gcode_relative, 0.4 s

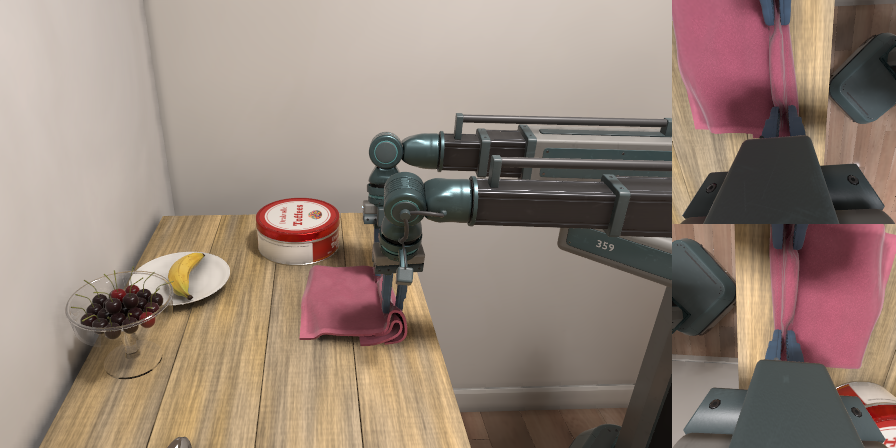R 398 -539 906, 16 14 -98, 70 -72 1, 7. L 482 -449 905, -14 -15 -98, -75 66 0, 12. Camera 1157 42 1499, -65 -61 -46, -68 73 0

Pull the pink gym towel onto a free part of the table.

T1 G91 G1 X0.0 Y0.0 Z0.0 A0.0 B0.0 C0.0 S40.1
T2 G91 G1 X0.0 Y0.0 Z0.0 A0.0 B0.0 C0.0 S39.9
